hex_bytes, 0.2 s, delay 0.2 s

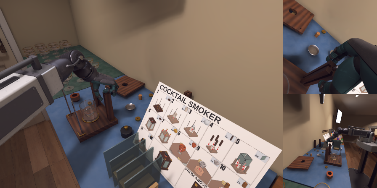R -167 423 615, 1 100 -2, 79 1 61, 46, tips 15 17 122, 23 78 123, 6 78 123, -8 29 75, -18 31 67. Base. Camera 1457, -1 56 83, 100 2 0

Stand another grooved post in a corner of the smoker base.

7FE7F67B88008008007FD800817800800816800800800800800800800800800800800800800
